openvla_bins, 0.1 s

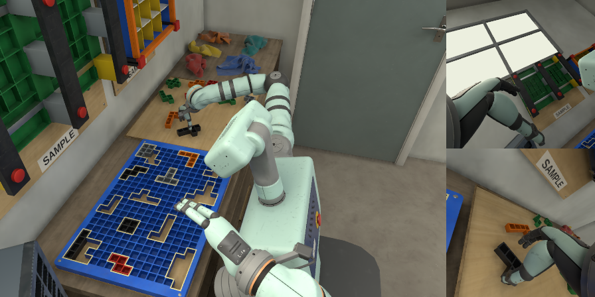R -156 -105 1473, -2 77 64, -53 -56 64, 62, tips 12 2 105, 18 76 106, 3 77 105. L -37 128 587, -51 2 86, 57 75 32, 81, tips 13 10 103, 18 -89 104, 3 -90 105. Base. Camera 954, 2 -76 -65

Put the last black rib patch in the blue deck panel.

132 129 133 128 133 131 198 128 128 128 128 128 128 128 128 128 128 128 128 128 128 128 255 128 128 128 128 128 128 128 128 128 128 128 128
